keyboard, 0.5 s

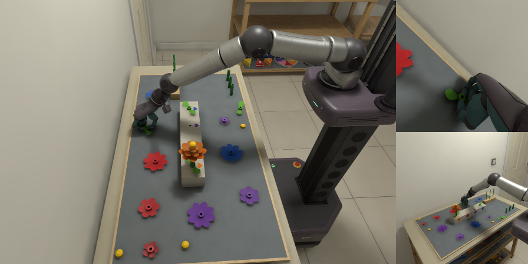R -203 810 796, 0 100 0, -97 0 -23, 5, tips 18 32 106, 18 60 108, 6 44 67, -9 41 61, -21 40 55. Base. Camera 819, 1 72 70, 100 -2 0

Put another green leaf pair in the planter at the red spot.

> d39 r51 s28 x4 ring -1 1 -1
